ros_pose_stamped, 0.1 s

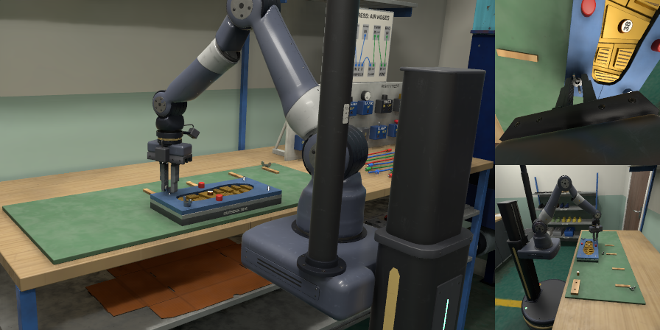R 499 144 71, 0 0 -100, -89 -45 0, 18. Base. Camera -616 796 457, 75 -62 -24, -63 -78 4
pose: {position: {x: 0.4986, y: 0.1443, z: 0.0710}, orientation: {x: 0.850, y: -0.526, z: 0.000, w: 0.000}}
gripper: {position: 0.0180}
base: {forward: 0.0000, left: 0.0000, turn_left: 0.000}

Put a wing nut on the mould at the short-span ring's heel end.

pose: {position: {x: 0.4982, y: 0.1451, z: 0.0704}, orientation: {x: 0.850, y: -0.526, z: 0.000, w: 0.001}}
gripper: {position: 0.0400}
